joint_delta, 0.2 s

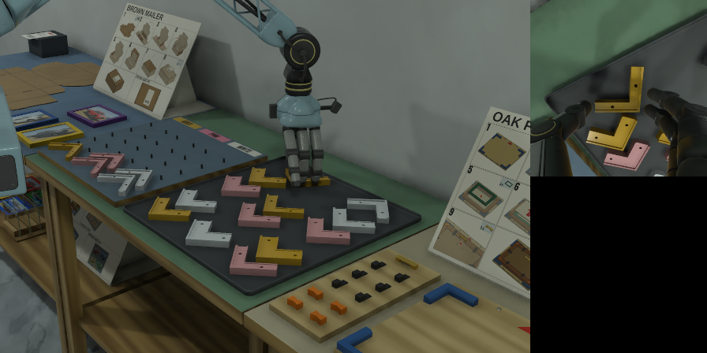R joints -42 64 -41 85 48 51 87, 791 208 41, -1 -2 -100, -21 -98 2, 89, tips 0 -58 176, 30 55 178, 0 54 179, -30 125 157. Torso joints 562. Base. Camera 117 -1204 693, 36 85 -40, 92 -39 1

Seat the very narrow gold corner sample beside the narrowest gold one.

R503508505498504493500499t500500500i500500500m500500500r500500500 B500500500
